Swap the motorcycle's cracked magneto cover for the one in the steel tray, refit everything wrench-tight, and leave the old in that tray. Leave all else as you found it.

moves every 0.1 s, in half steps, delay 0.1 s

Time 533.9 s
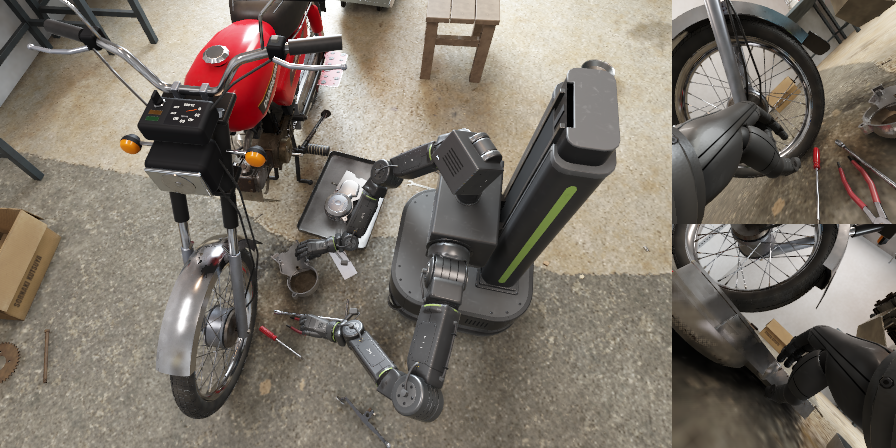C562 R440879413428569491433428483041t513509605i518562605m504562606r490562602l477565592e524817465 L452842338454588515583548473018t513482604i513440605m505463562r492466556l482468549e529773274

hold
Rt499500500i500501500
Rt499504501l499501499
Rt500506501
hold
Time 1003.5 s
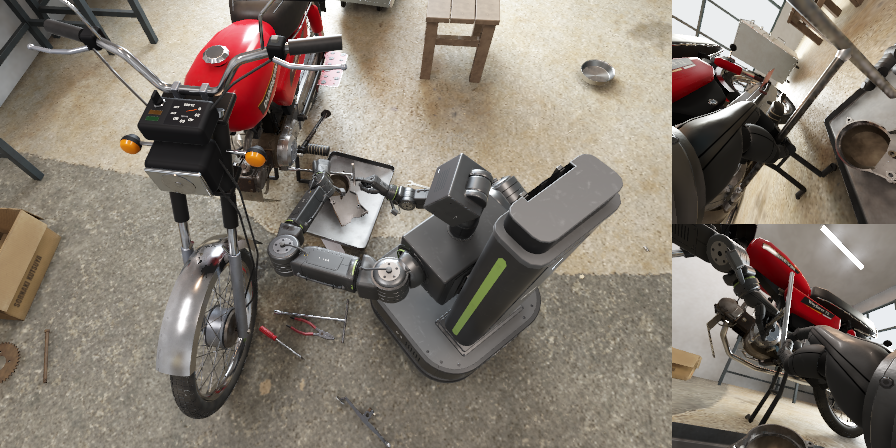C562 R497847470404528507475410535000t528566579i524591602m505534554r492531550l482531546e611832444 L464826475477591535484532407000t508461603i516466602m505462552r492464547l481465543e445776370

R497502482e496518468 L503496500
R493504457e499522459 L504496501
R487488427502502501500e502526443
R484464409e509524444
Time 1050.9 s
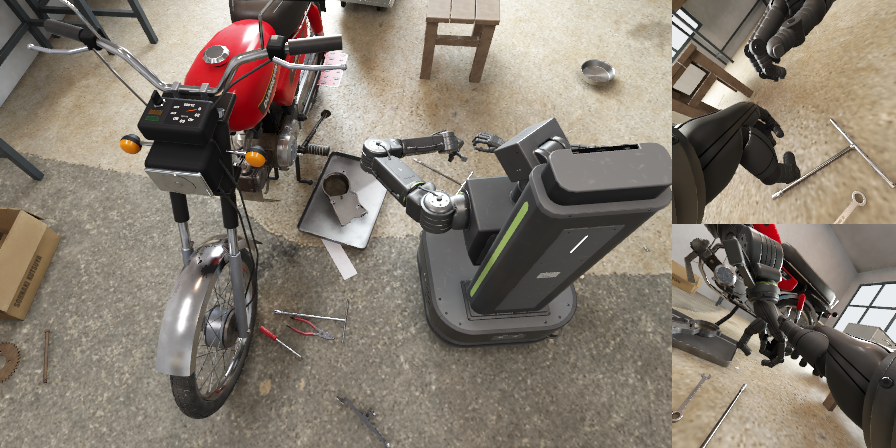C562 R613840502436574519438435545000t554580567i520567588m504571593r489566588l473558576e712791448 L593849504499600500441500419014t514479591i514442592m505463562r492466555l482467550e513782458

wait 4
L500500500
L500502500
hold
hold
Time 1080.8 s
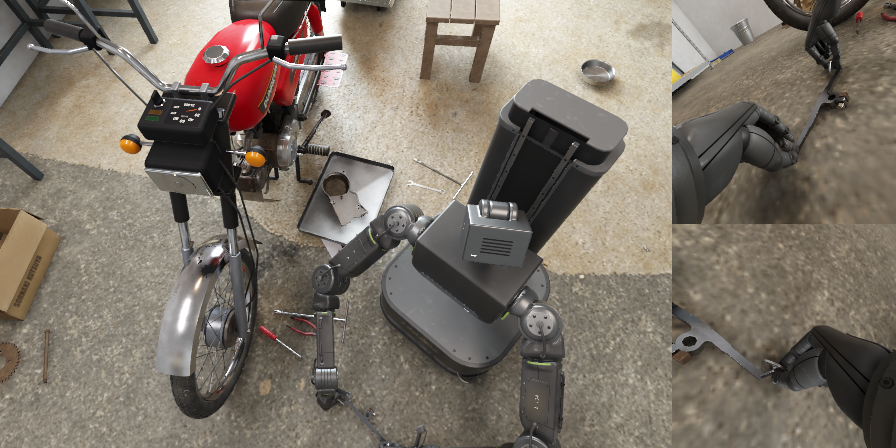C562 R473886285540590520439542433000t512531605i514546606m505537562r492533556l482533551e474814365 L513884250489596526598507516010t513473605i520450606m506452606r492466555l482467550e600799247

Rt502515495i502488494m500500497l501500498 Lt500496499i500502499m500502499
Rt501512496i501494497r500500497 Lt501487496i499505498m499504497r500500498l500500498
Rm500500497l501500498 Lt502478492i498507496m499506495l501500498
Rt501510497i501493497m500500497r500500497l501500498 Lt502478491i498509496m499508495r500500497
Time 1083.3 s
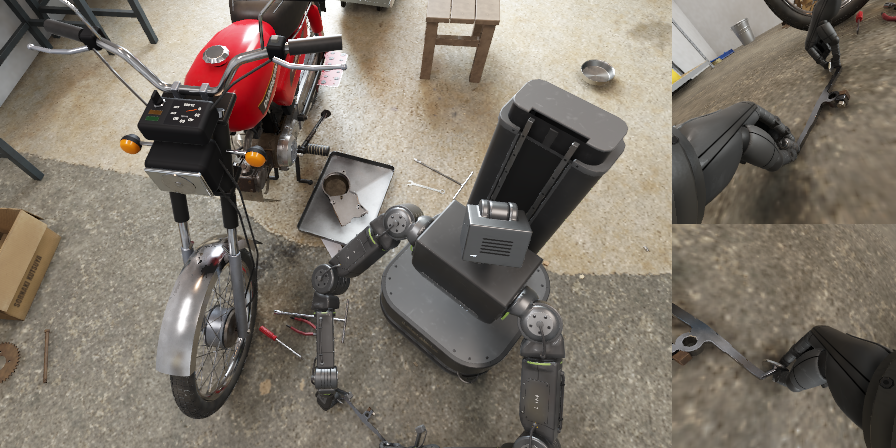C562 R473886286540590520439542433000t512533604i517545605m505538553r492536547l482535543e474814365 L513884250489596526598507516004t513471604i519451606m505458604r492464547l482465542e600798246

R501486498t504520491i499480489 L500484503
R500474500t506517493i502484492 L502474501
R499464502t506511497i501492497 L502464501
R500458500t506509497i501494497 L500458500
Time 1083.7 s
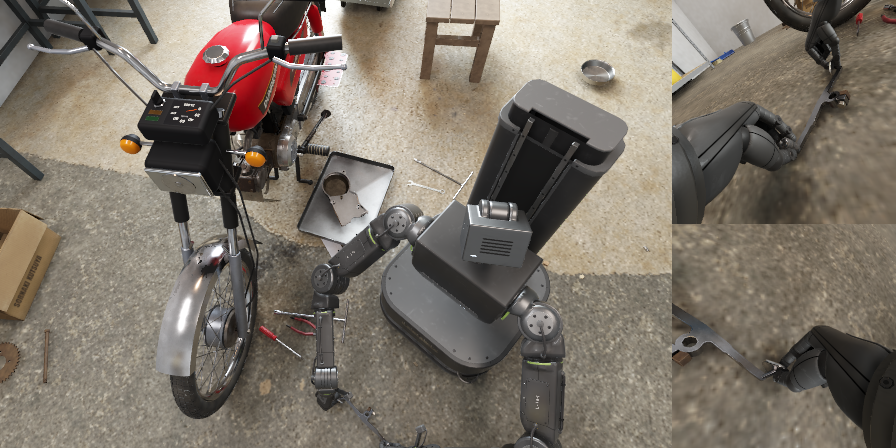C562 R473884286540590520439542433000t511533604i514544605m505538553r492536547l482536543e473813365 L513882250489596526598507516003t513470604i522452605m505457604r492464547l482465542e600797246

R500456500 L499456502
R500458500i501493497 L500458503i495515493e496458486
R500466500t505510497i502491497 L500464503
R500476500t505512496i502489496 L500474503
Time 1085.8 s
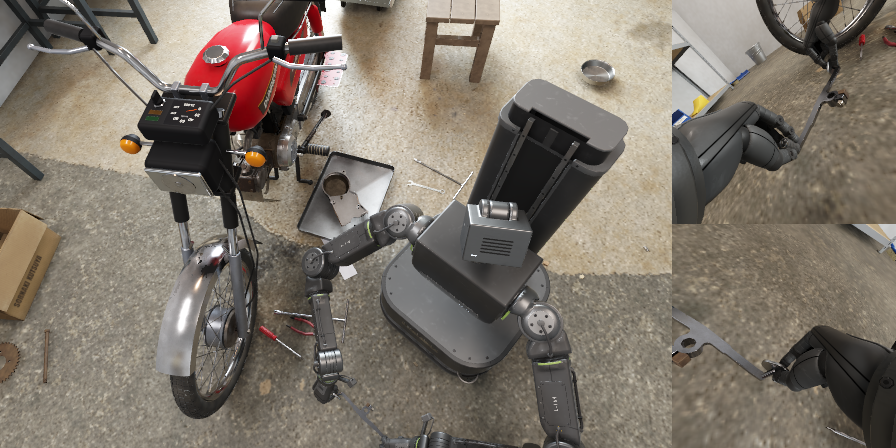C562 R472864287530595507436526428000t512533604i514545605m505538553r492536547l482536543e466808376 L513862252479597513597519515001t513470604i525455605m505458605r492464547l482465542e612790243

R498422509470498522500t506519492i503483492 L501420514470498525500
R496422510470498522500t507520491i504482491 L500422516470498525500
R496424510470498522500t506520491 L500424516470498525500
R495426509472496523500 L498428517470498525500t505479491
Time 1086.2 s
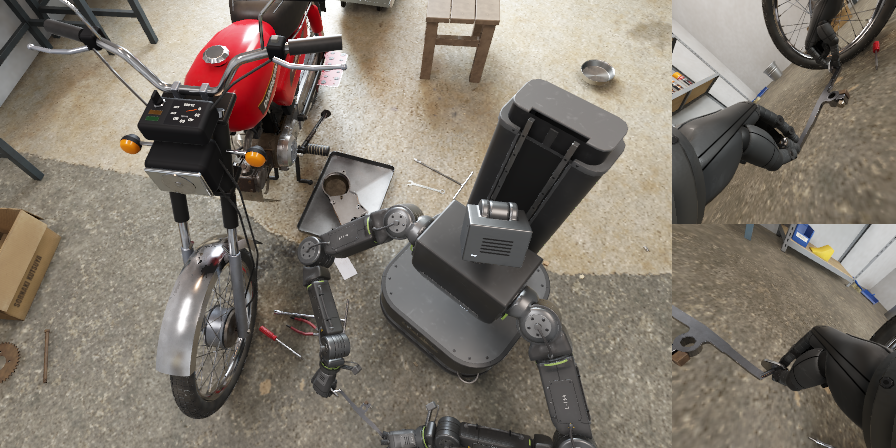C562 R471851288517598491435504424000t513533604i514544605m505538553r492536547l482536543e463805384 L513848254466594496593535512001t513470604i525455605m505458605r492464547l482465542e621795246

R496426507472496523500 L500430516470498525500
R495426506472498523500 L500430516470498525500
R493428508472498523500 L498430514470498525500
R493430508470498525500e495488533 L497432513472498523500
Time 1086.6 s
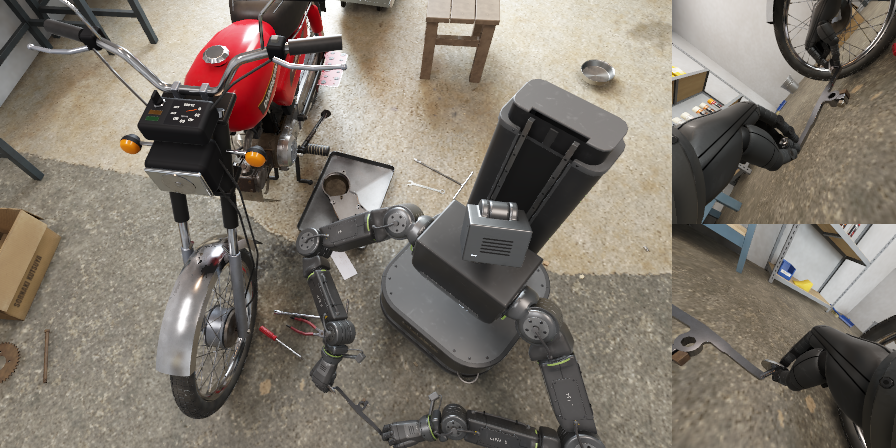C562 R470838289504597475437483424000t513533604i514544605m505538553r492536547l482536543e462803391 L513836256453586480587549506001t514470604i525455605m505457605r492464547l482465542e626798249

R492432506472498523500 L497434513472498523500
R493442505474498520500t505514494i502489495 L496444510477500520500e506506505
R495454503480498514500t505509497i501494498 L498456509481500515500e502504504
R497472503t505510496i501493497 L499474504489500509500
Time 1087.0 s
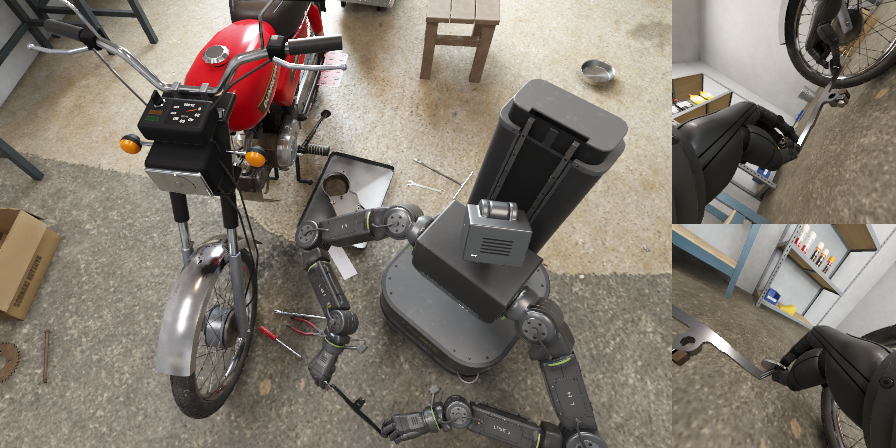C562 R468827289492591459442462428000t513533604i514544605m505538553r492536547l482536543e461801396 L512824257443575466580560498001t514470604i525455605m506457605r492464547l482465542e628801251

R500484500t505512495i502490496 Lt506479491m500502498
R500494500499500502500t505514495i502488495 L499496502
Rt505517493i503486494
Rt505518492i503484492
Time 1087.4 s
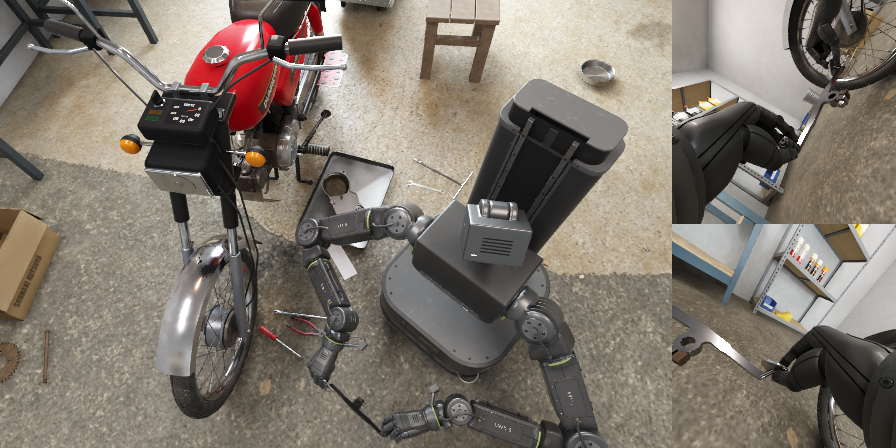C562 R468823289489588454443457430000t513533604i514544605m505538553r492536547l482536543e461801397 L511821258440571463577563496002t514470604i525455605m506457604r492464547l482465542e628801251

Rt506520491i504483492
B500500498
B499499493
B498497485
B496495476
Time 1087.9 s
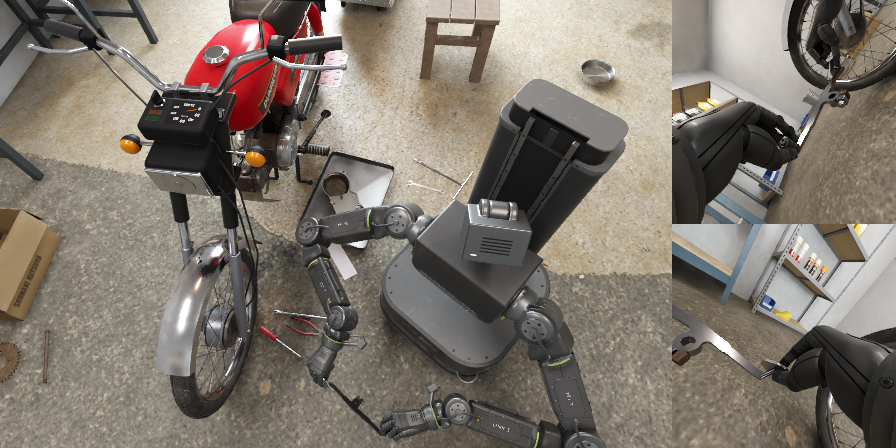C562 R467823291488588455443456431000t513533604i514544605m505538553r492536547l482536543e461801398 L510821259440571463577563495002t514470604i525455605m506457604r492464547l482465542e627801251

B495494467
B494493459
B493491451
Lt507479491 B492490444
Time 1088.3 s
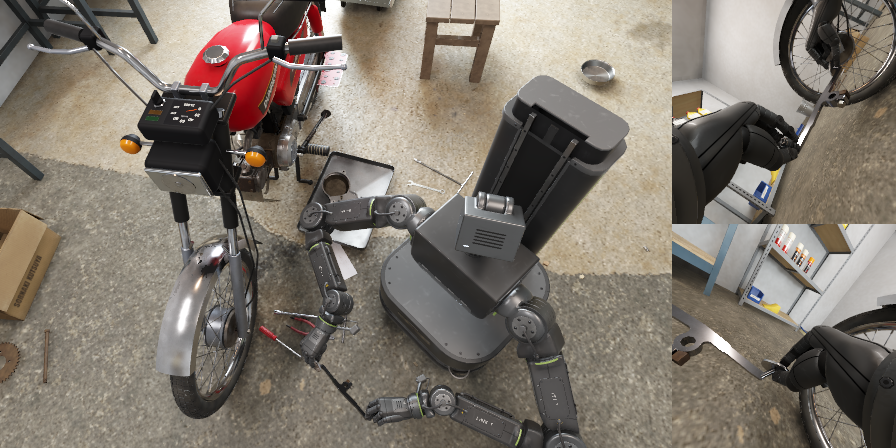C562 R459823306483588456436456437000t513533604i514544605m505538553r492536547l482536543e465801412 L499821270436571470576563487002t514470604i525455605m506457604r492464547l482465542e616801250

B491489438
B490488432
B489487427
B489487422
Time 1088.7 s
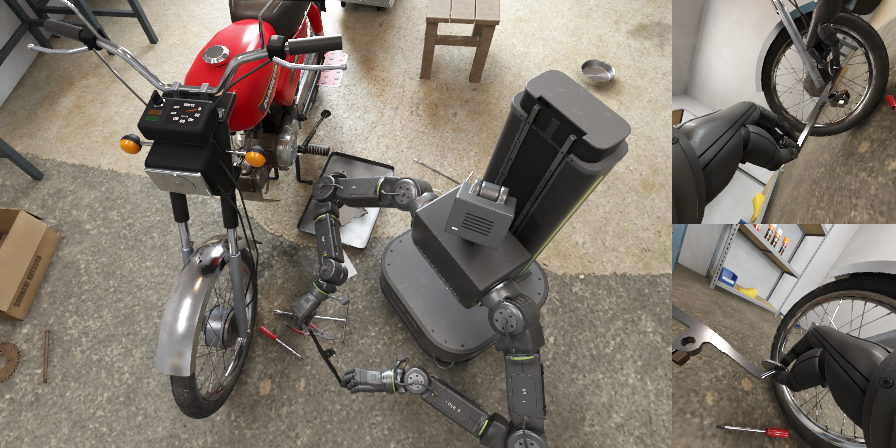C562 R450823335476588460426456449000t513533604i514544605m505538553r492536547l482536543e474801436 L483821292432571482573563473002t514470604i525455605m506457604r492464547l482465542e595801251

B488486419
B487486416
B487485414
B487485412
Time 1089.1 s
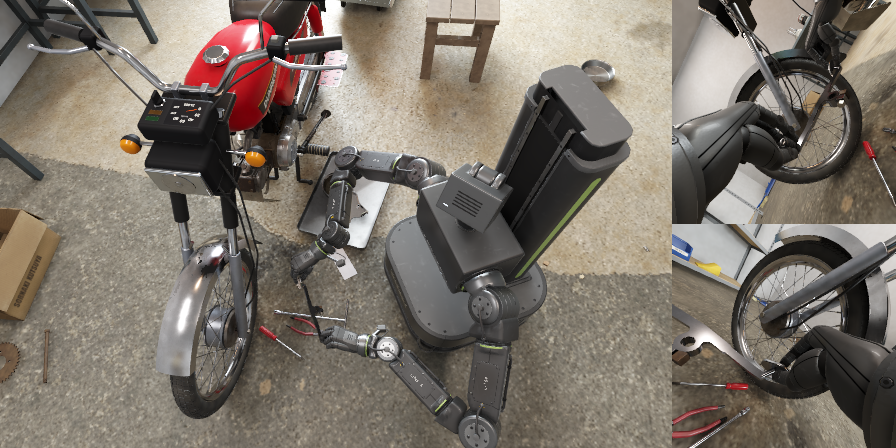C562 R446823373467588467416456468000t513533604i514544605m505538553r492536547l482536543e493801466 L468821324429571498564563457002t514470604i525455605m506457604r492464547l482465542e568801258

B487485412
B487485413
B487485415
R501498498 B488486417
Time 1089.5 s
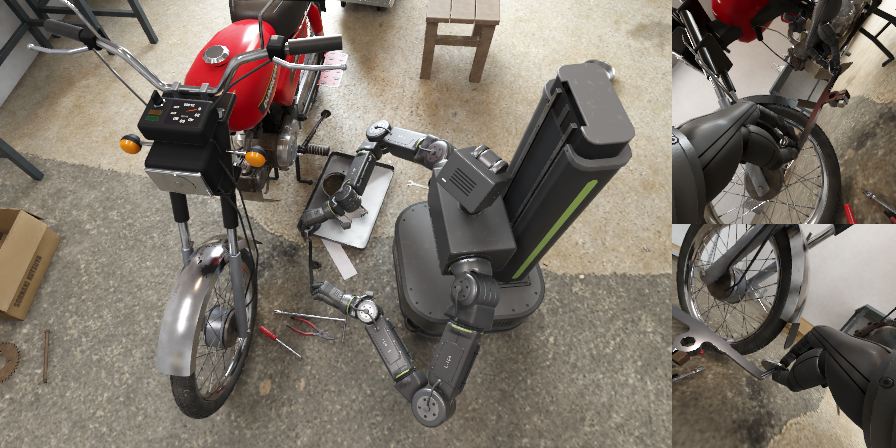C562 R452823415460588476411456490000t513533604i514544605m505538553r492536547l482536543e520801493 L461821361431571516552563442002t514470604i525455605m506457604r492464547l482465542e542801272

B488486420
B489487424
B489488429
B490489435
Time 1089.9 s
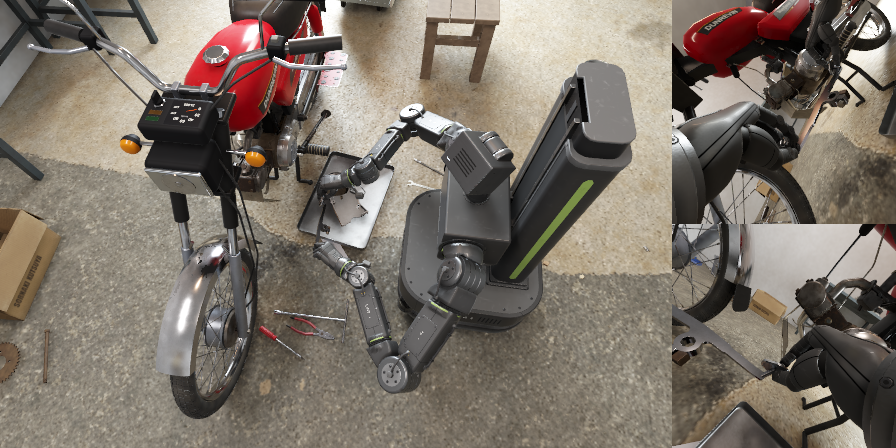C562 R466823449455588485411456511000t513533604i514544605m505538553r492536547l482536543e551801511 L463821396436571531537563432002t514470604i525455605m506457604r492464547l482465542e521801291

B491490441
B493490448
B494492455
B495493463
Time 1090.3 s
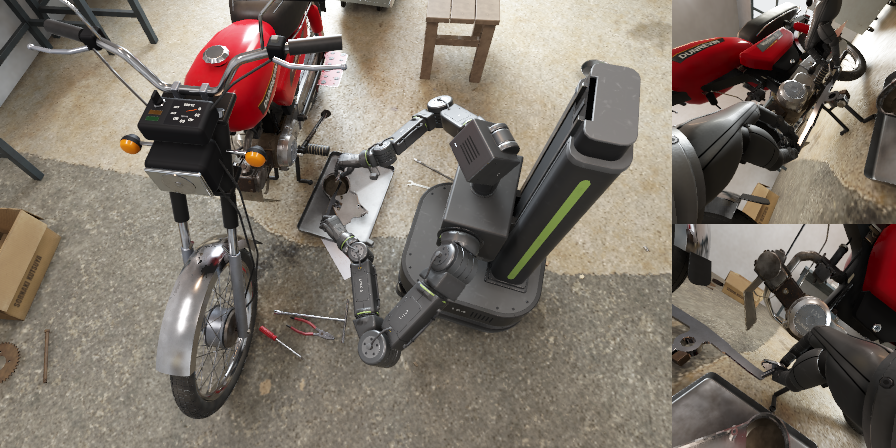C562 R481823472453588493414456525000t513533604i514544605m505538553r492536547l482536543e576801519 L469821420442571541526563427002t514470604i525455605m506457604r492464547l482465542e509801308

B496495471
B497496479
B498498488
hold
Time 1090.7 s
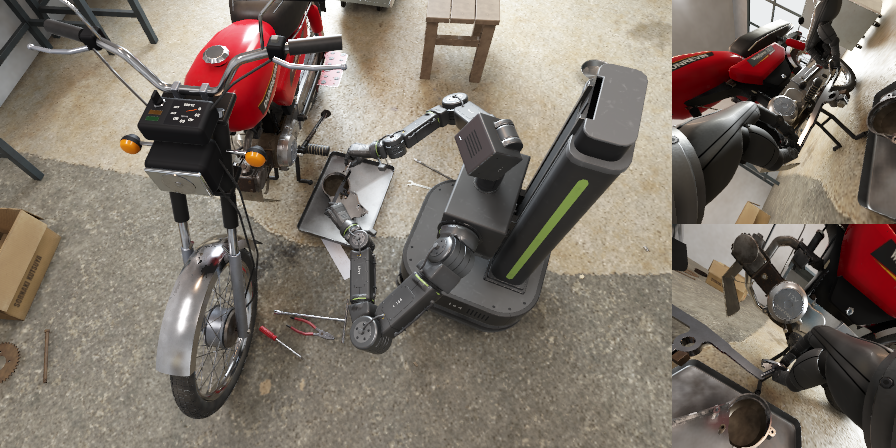C562 R489823482453588497416456532000t513533604i514544605m505538553r492536547l482536543e589801522 L473821431446571545520563425002t514470604i525455605m506457604r492464547l482465542e503801318

hold
hold
hold
R495488509502498507500 L499490507502498507500
R487480521505496512500 L495480517505496512500
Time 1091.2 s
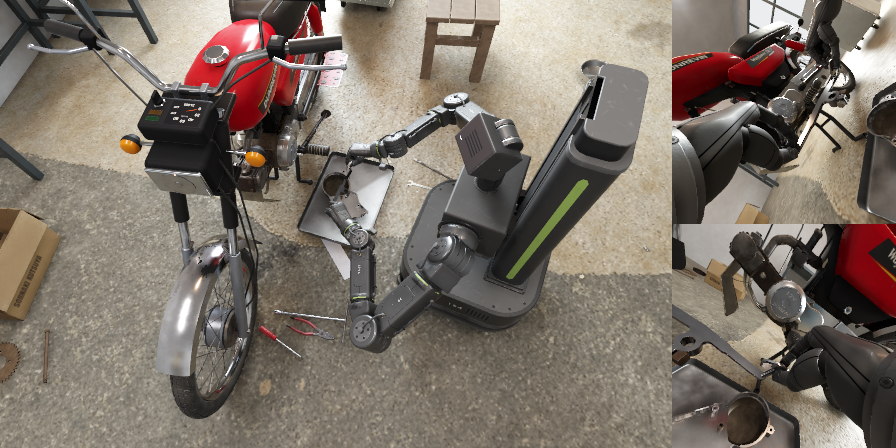C562 R490823482453588497416456532000t513533604i514544605m505538553r492536547l482536543e591801522 L473821431446571545520563425002t514470604i525455605m506457604r492464547l482465542e503801318

R477468533508492521500 L492470527508492521500
R472460542509492526500 L490464536509490526500t507478490
R469454545511490530500 L489460540511490530500t506480492i492513494
R466454548509490532500t504520491 L486458543511490530500t505483493i492511495m499501500
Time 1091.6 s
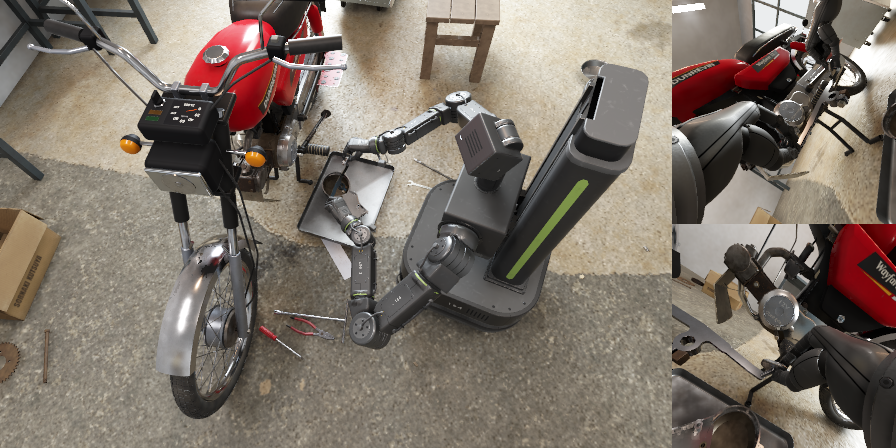C562 R486819487445583498419447527000t513533604i514544605m505538553r492536547l482536543e592800523 L472817435438564546516567428002t515470604i525455605m506457604r492464547l482465542e503805322

R466456548511490530500 L486460543512490532500t505484494i493510495
R463454548511490530500 L483462544512488532500t505483493i494512494m500502499
R463454548512490532500 L483462544512488532500t506481492m500504498
R462454549511490533500 L482464545512488532500t506480491i495515493m500505497e498528560
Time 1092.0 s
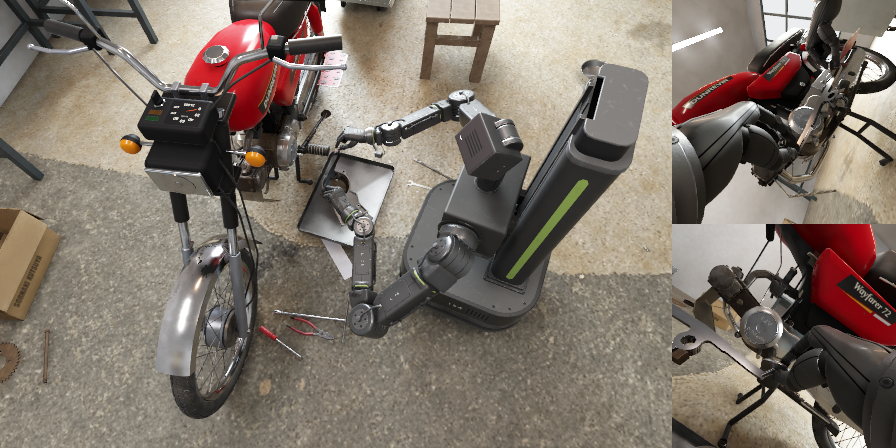C562 R480811495431572499429433519000t513533604i514544605m505538553r492536547l482536543e595799523 L469810442425548545507574433003t514470604i522452606m505457605r492464547l482465542e502811331

R458460551511490533500 L478470547511490530500i496515494e500526561
R452468551511490533500 L471480549511490530500m500505498e503526564
R445478553509490532500 L462488552509490532500i496517493m500503499e507530568
R441486555509490532500 L458498554511490533500i495518492e508528570
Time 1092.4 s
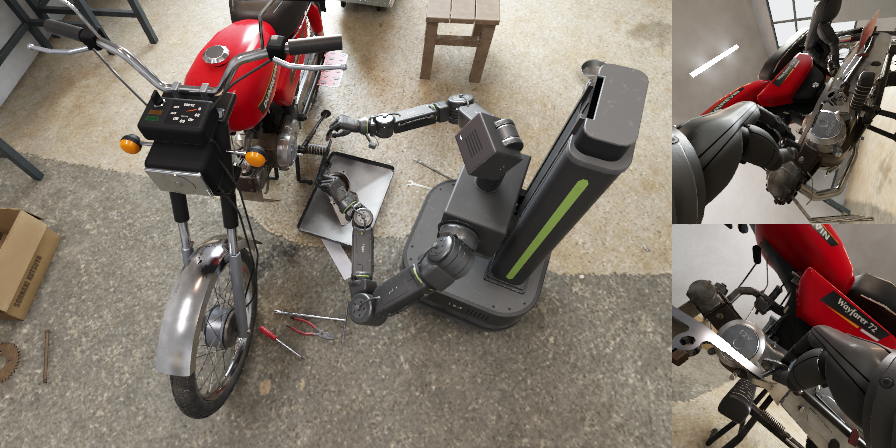C562 R473805502420560498440421512000t513533604i514544605m505538553r492536547l482536543e593803521 L465805449416533543499578437003t514469604i521450606m505457604r492464547l482465542e502816341

R437498557509492532500 L451510556509492532500
R434512557509494532500 L447520555509492532500t505480492i499517493m500502499
R442526548506496527500 L451532547507494525500i497518492m500501499
R454534534506498521500 L460536537506496521500
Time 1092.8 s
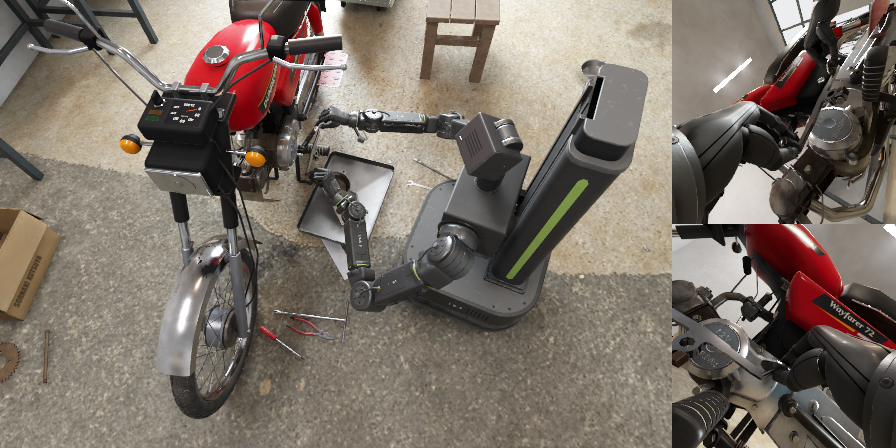C562 R461802513409542496458409503000t513533604i514544605m505538553r492536547l482536543e583815510 L456805459409512539486580442002t515470604i521450606m505459604r492464547l482465542e503820354

R470530519504500514500 L475532523t503480492m499505497
R481520510 L484522512503500508500t500482493i492509497
hold
R497502500
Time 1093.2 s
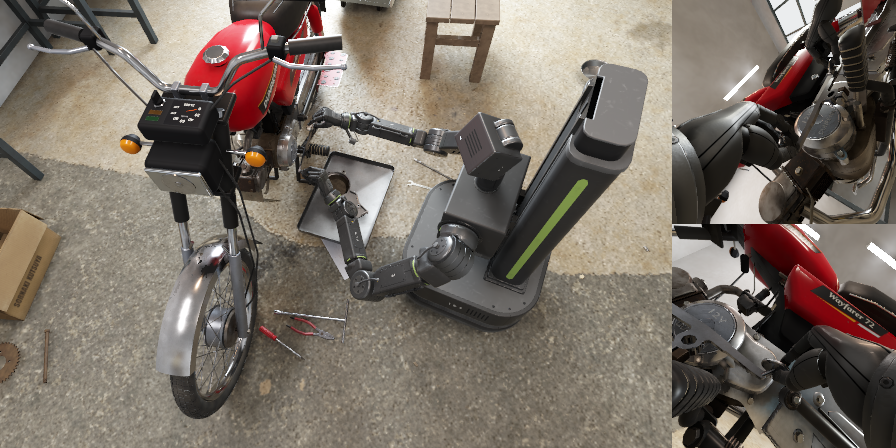C562 R455807518406534495466406500000t513533604i514544605m505538553r492536547l482536543e573821499 L450810464407503537479580443000t514468603i525454605m505459603r492464547l482465542e503820361

R498498499
hold
hold
hold
hold
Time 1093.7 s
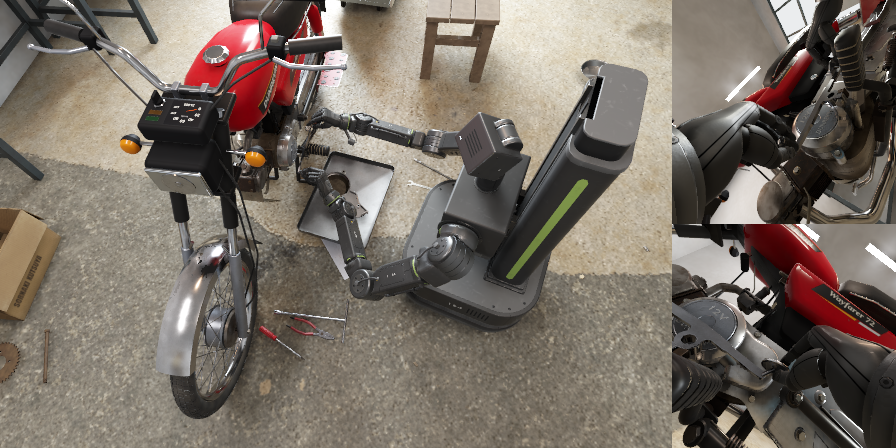C562 R454808518406533496467406500000t513533604i514544605m505538553r492536547l482536543e572821498 L450811464407501538478580444000t512467604i522450606m504460603r492464547l482465542e503820361

R501498498502500501500 L500500500
R500502500 L499502502500500503500
R499504502502500504500 L499506504
R500508503500500506500 L499508504502500504500
R500508503502500507500 L498510506503498505500
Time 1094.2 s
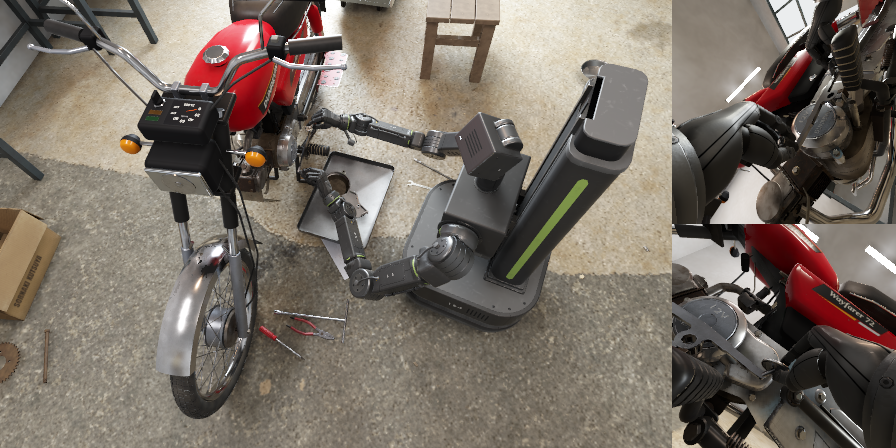C562 R454809518405532496468405500000t513533604i514544605m505538553r492536547l482536543e571821497 L449812465407501538477579444000t512467604i522450606m504460603r492464547l482465542e503820362

R499510502t505519492i504482491 L496510505502498507500
R497508503503500505500 L496512505502500507500
R497510503502500507500 L496512505502500507500
R497510503 L499512504503500505500
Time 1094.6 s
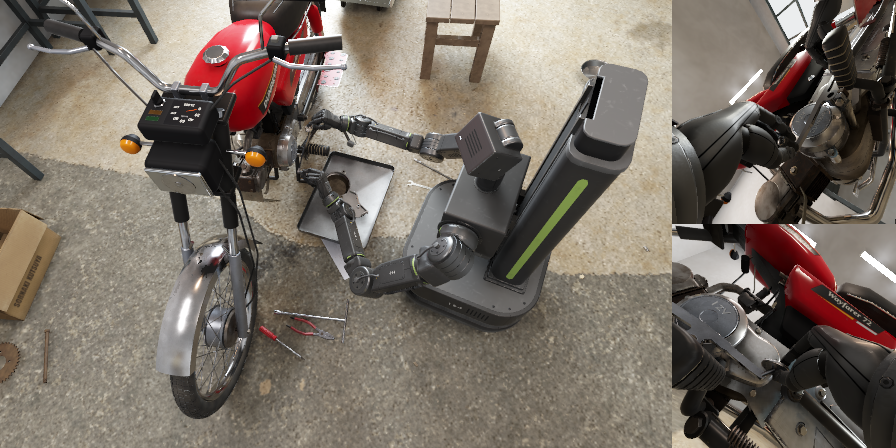C562 R453811519404529496471404498000t513533604i514544605m505538553r492536547l482536543e570822495 L449814465407497538475579444000t512467604i522450606m504460603r492464547l482465542e503820364

R499512502500500506500 L499512504503500505500
R499510502 L499512504502500504500
R500508500502500504500 L497512503
R502508501502500504500 L500508503500498503500
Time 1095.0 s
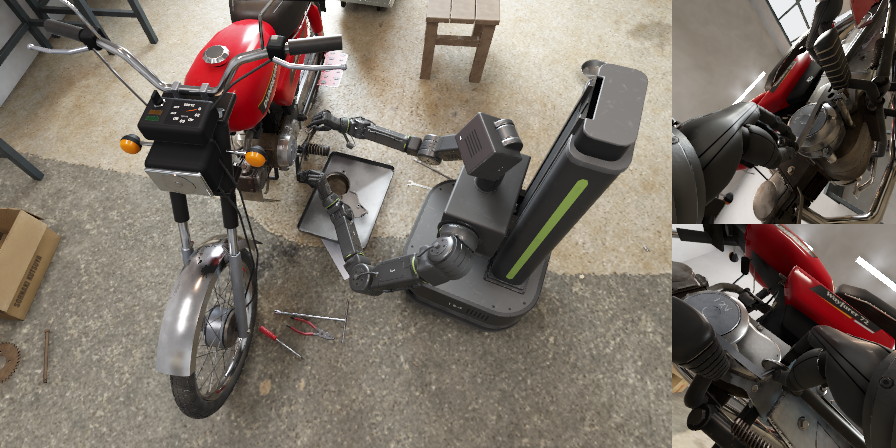C562 R453812520404526496474403498000t513533604i514544605m505538553r492536547l482536543e567822493 L448816466408494538472579445000t512467604i522450606m504460603r492464547l482465542e503820366

L499504502
Lt502484493i496512495m500504498
L500500500502500501500
hold
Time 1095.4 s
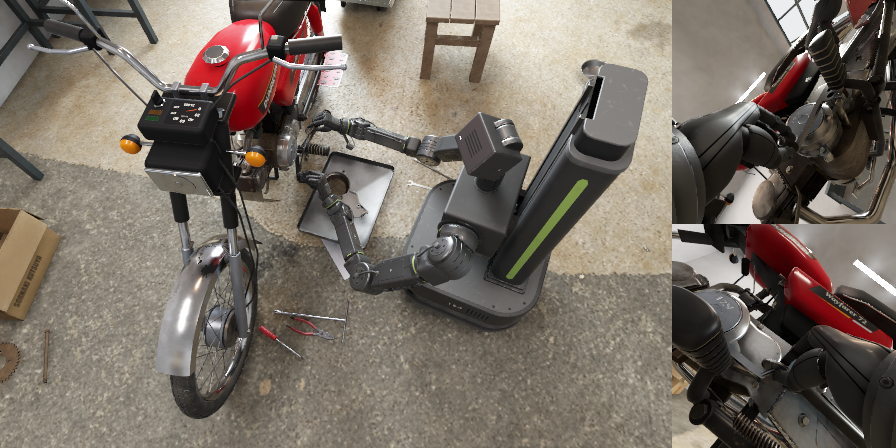C562 R453814520403524497476403498000t513533604i514544605m505538553r492536547l482536543e567822492 L448818466407493537472579445000t512467604i522450606m504460603r492464547l482465542e503820367

hold
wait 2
R498500499
R498500499500500503500 L500500500500498503500
R498502499499500504500 L500500500500498506500
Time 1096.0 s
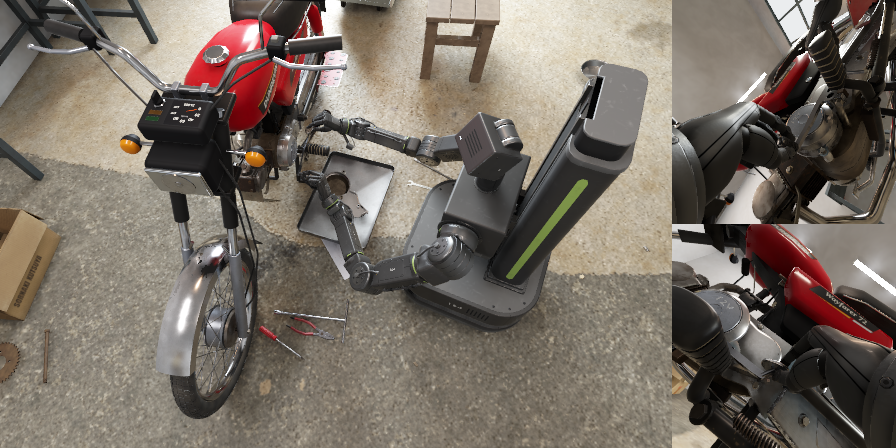C562 R453814520403524497476403498000t513533604i514544605m505538553r492536547l482536543e566822492 L448818466408492538471579445000t512467603i521450606m504460603r492464547l482465542e503820367

R501502498499500507500 L500500500499500507500
R503504500501500508500 L500500500502500510500
R503504500502500513500 L497502500502500513500
R503506500500500516500 L499504502501500517500
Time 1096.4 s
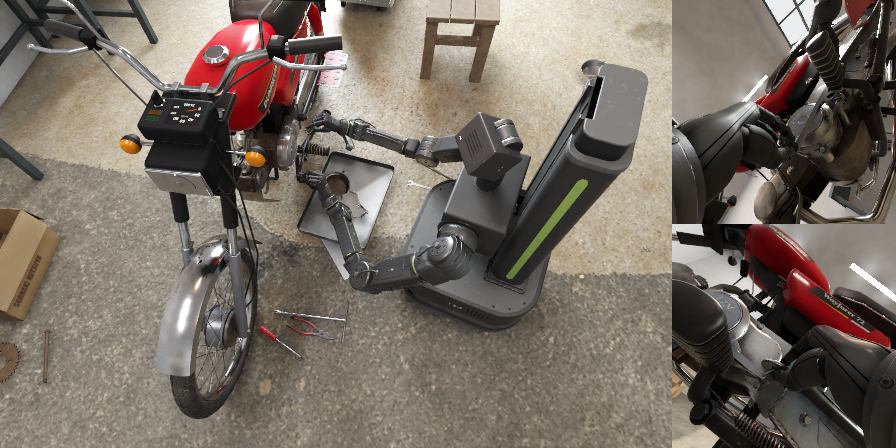C562 R453814520402521496479402498000t513533604i514544605m505538553r492536547l482536543e565822491 L448818466408489537469578445000t512467603i521450606m504460603r492464547l482465542e503819367

R504504498500500518500 L500502500501500517500
R504504498500500518500 L500502500500500518500
R503504500501500517500 L500500500500500516500
R503506500500500516500 L500500500500500518500
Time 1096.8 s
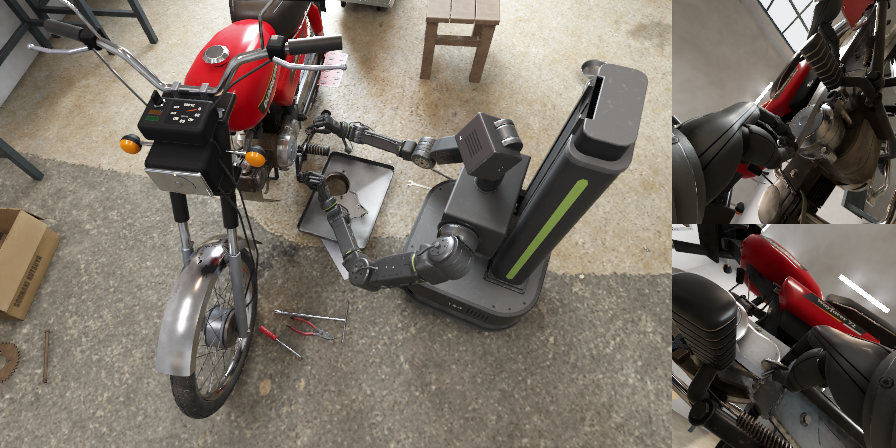C562 R453815520401511496489401498000t513533604i514544605m505538553r492536547l482536543e561821488 L448819466409480537461574446000t512467603i521450606m504460603r492464547l482465542e502818370

R503504500500500516500 L500500500500500516500
R503504500499500513500 L500500500499500513500
R501500498
Lt502485493i497511496
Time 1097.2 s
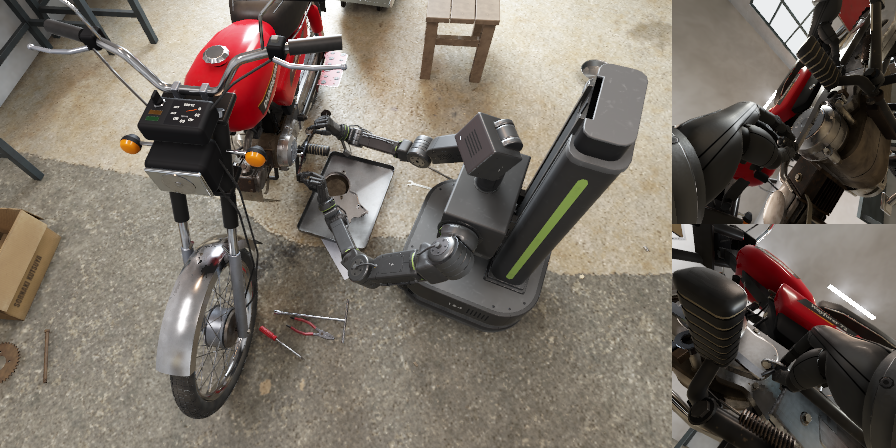C562 R453816520400503496497400498000t513533604i514544605m505538553r492536547l482536543e557817488 L448819466412473538455570445000t512467603i521450606m504460603r492464547l482465542e502817372

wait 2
L500498500
R498496499 L497498500
R496496499 L494498500
R494498500 L493498502
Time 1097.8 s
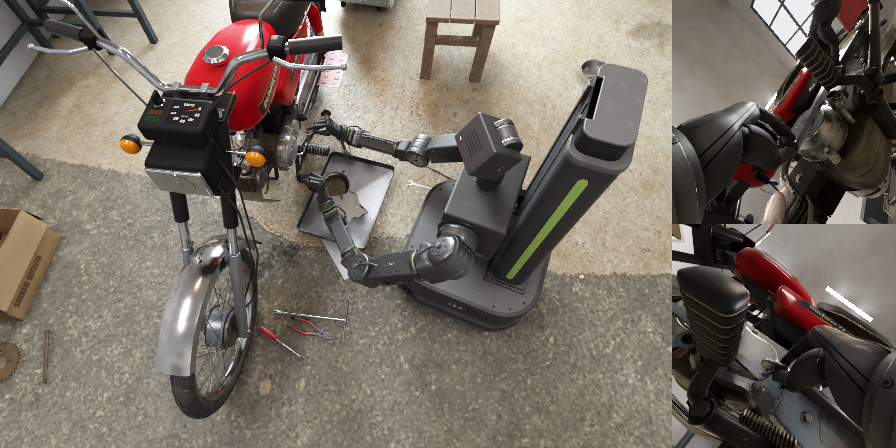C562 R453816520400501496499400498000t513533604i514544605m505538553r492536547l482536543e556817488 L448819466412471538454569445000t512467603i522450606m504460603r492464547l482465542e502817372

R494498500 L493498502
R494498500 L493498502
R493498499
L494498500
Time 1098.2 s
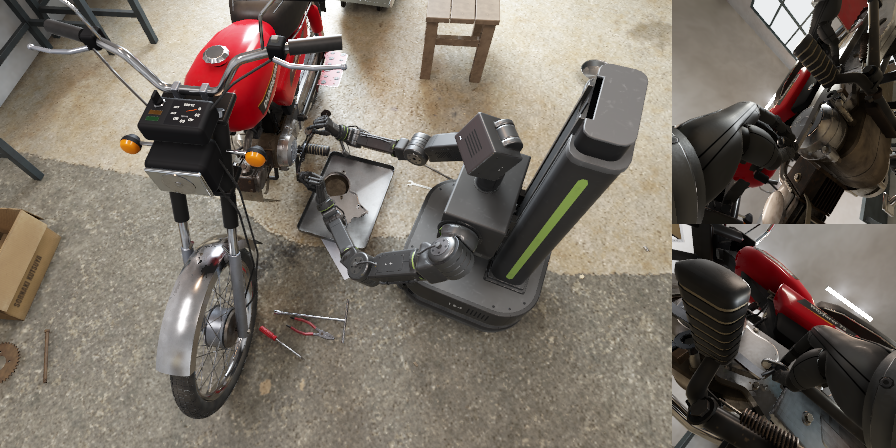C562 R452816520400501496499400498000t513533604i514544605m505538553r492536547l482536543e554814489 L447819467412471538454569445000t512467603i522450606m504460603r492464547l482465542e502817373

R496498499
L497498500
hold
R501498498 L500498500
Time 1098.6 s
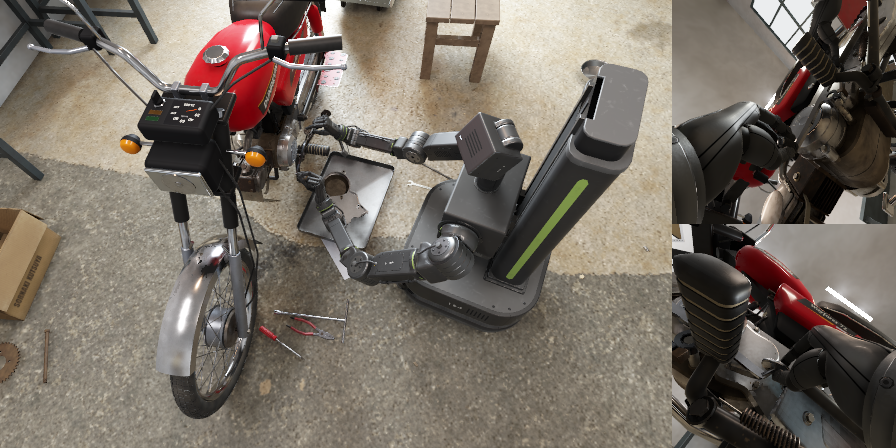C562 R452816521400501496499400498000t513533604i514544605m505538553r492536547l482536543e553813489 L446819467412471538453569445000t512467603i522450606m504460603r492464547l482465542e502816374

hold
hold
hold
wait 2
Rt503519491 L498498499
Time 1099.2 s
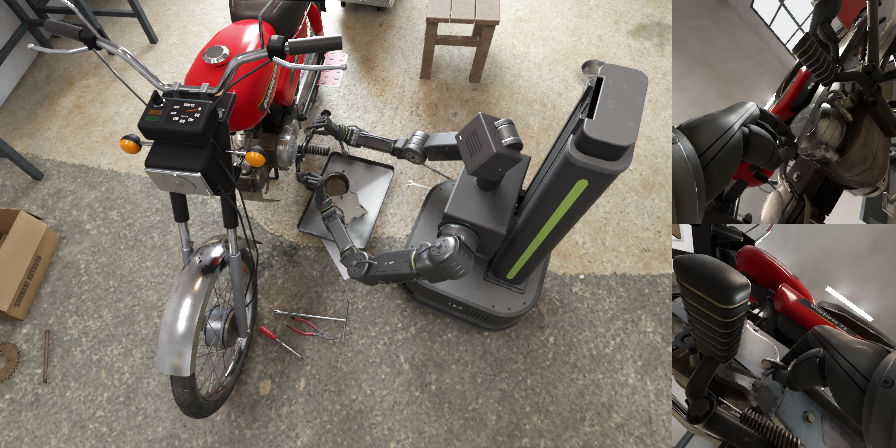C562 R452816521400501496499400498000t513533604i514544605m505538553r492536547l482536543e553813489 L446819467412471538454569445000t512467603i522450606m504460603r492464547l482465542e502816374

R498498499 L496498499
R496498499 L494498500
L494498500
L494498500
Lt501486495
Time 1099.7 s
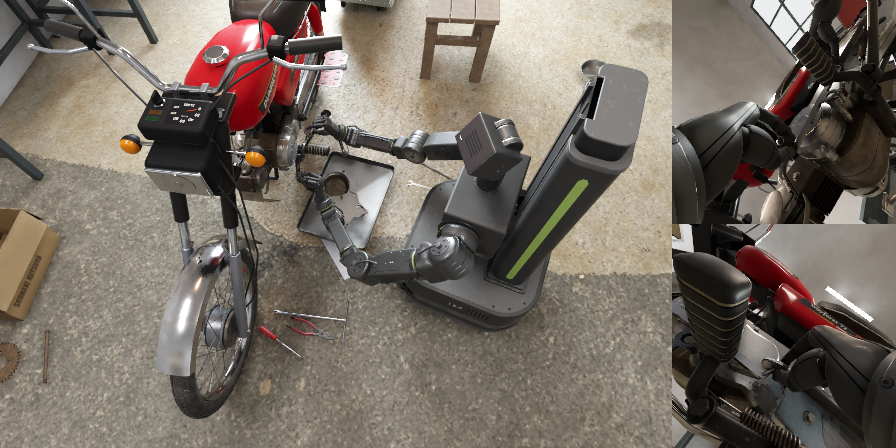C562 R451816521400501496499400498000t513534604i514544605m505538553r492536547l482536543e553812489 L446819467412471538453569445000t512466603i522450606m504460603r492464547l482465542e502816374

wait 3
R496496499 L494498500
L492498501
R493496499
L490498502
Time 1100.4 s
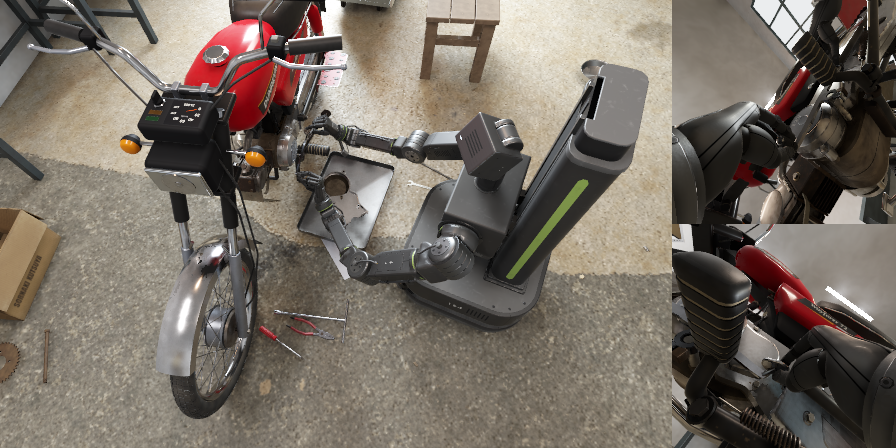C562 R451816521400501496499400498000t513533604i514544605m505538553r492536547l482536543e553812489 L446819467412471538453570445000t511466603i522450606m504459603r492464547l482465542e502816374

hold
hold
hold
R496498499
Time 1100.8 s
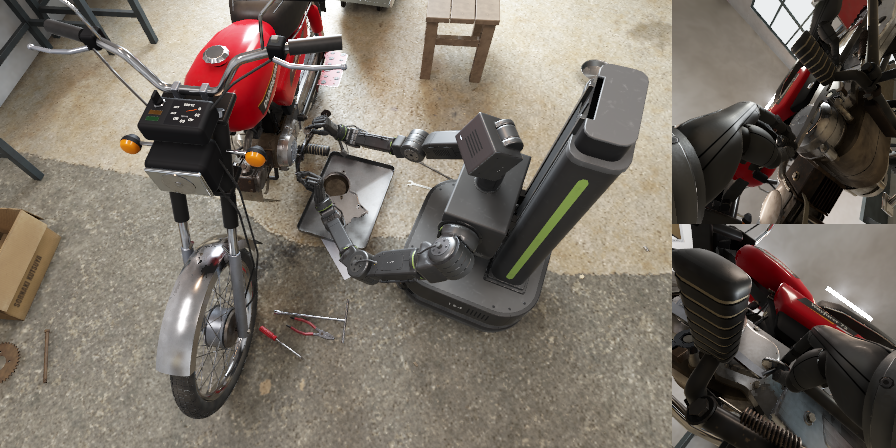C562 R451816521400501496499400498000t513534604i514544605m505538553r492536547l482536543e552811489 L445819467412471538453570445000t511466603i522449606m504459603r492464547l482465542e502816375

hold
hold
Rt502518493
hold
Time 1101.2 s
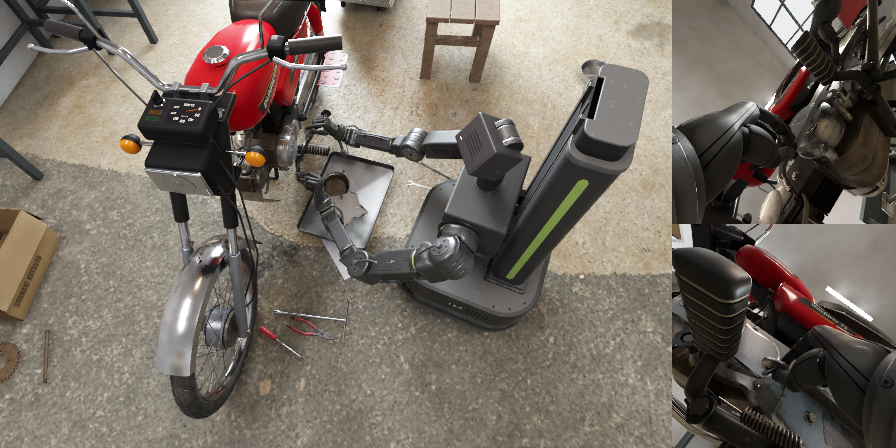C562 R451816521400501496499400498000t513534604i514544605m505538553r492536547l482536543e551810490 L445819467412471538453570445000t511466603i522449606m504459603r492464547l482465542e502816375

hold
R498498499 L497498500
R503498497 L500498500
R504498498 L503498500
R505498497 L504498498
hold
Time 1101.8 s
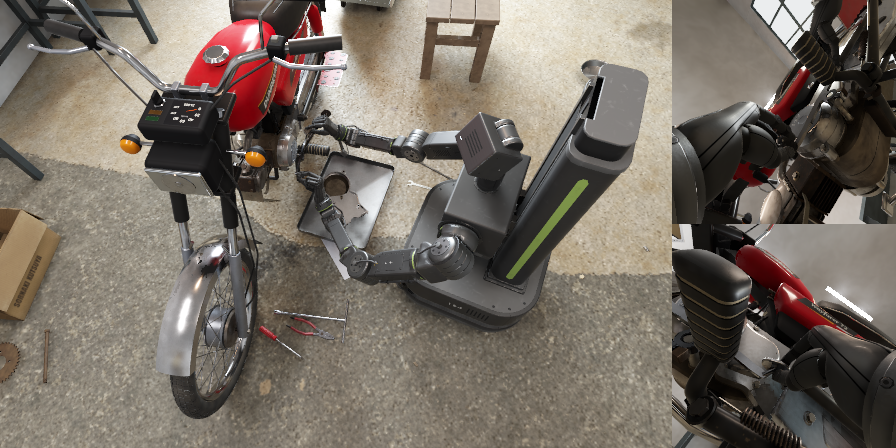C562 R451816521400501496499400498000t513534604i514544605m505538553r492536547l482536543e552812489 L445819467412471538453570445000t511466603i522449606m504459603r492464547l482465542e501816374

hold
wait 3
Rt501510496i502490496 Lt501493497i498506498m500502498
Rt501500500i500499500 Lt500499500i500501500m500501500
Rt500499500i500501500 Lt500501500i500499500m500499500
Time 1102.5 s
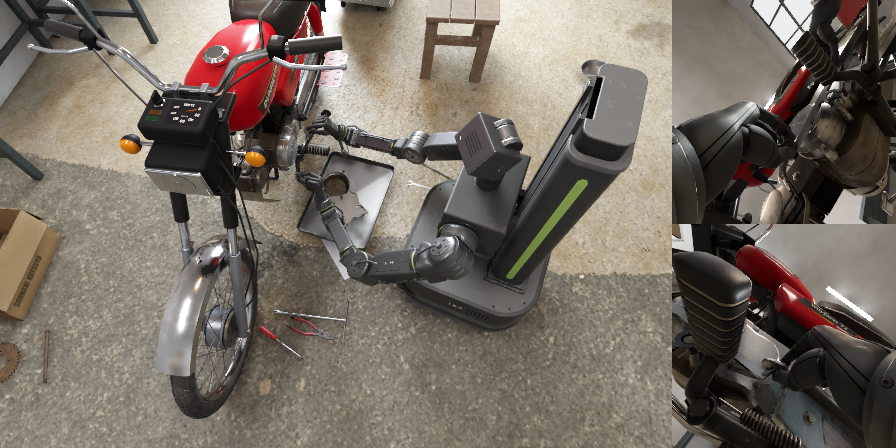C562 R451816521400501496499400498000t512533604i514545605m505538553r492536547l482536543e553813489 L445819467412471538454570445000t511467603i522449606m504459603r492464547l482465542e501816374

Rt500499500i500501500 Lt500502500i500498500m500498500
Rt501498500i500502500 Lt500502500i499498500m500497500
Rt501498500i500502500 Lt500502499i499498499m500496500
Rt501491500i499509500m500499504r500500502l500498502 Lt500509500i499493499m500486501r500501503l500501503
Rt500492500i499508500r500499503l500499502 Lt501512500i498490498m500479501
Rt500494500m500499506r500498506l500498504 Lt501511501i498493499m502478501r500502506l500502505
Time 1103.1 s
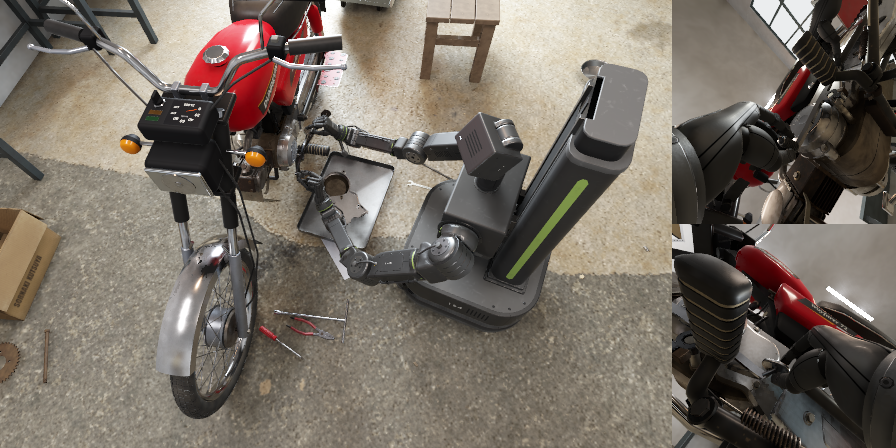C562 R451816520400501496499400498003t513528605i514549605m505537553r492536547l482535543e553813489 L446819467412471538454570445009t511471603i522444606m504454603r492464547l482465543e502816374

Rm500500504 Li499498500m502489501r500500504l500500503
Rm500501503 Lm501500501r500500502l500500503
Rm500501503r500500502l501500501 Lr500500502
Rm500500502r500500503l501500503 Li500501500m500504500
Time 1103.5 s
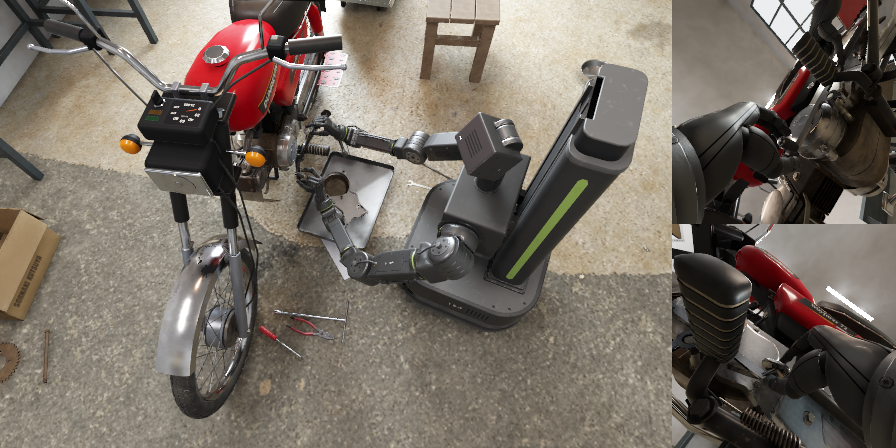C562 R451816520400501496499400498011t513523604i513556605m505537559r492534553l482533547e553813489 L446819467412471538454570445032t512481604i520438605m505435605r492465553l481466548e502816374

Rr500500502l501499502
Rm500500501l500500501 Lr500500502l501500501
Rm500500501l500500501
hold
Ll500501501
R503498500i500501500 L503498500t500501500i500499500m500499500
